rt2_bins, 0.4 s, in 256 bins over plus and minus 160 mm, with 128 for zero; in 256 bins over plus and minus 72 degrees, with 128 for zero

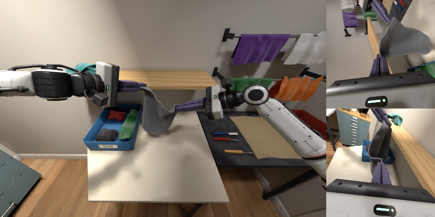R 540 -74 283, 34 82 -46, 93 -25 25, 3. L 565 84 375, 69 -62 -36, -28 22 -93, 3. Base. Head 0 38. Camera 156 0 576, 79 0 -61, 0 -100 0

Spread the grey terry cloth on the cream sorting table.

0 131 121 130 119 128 129 255 128 129 121 126 143 133 254 128 128 128 128 128
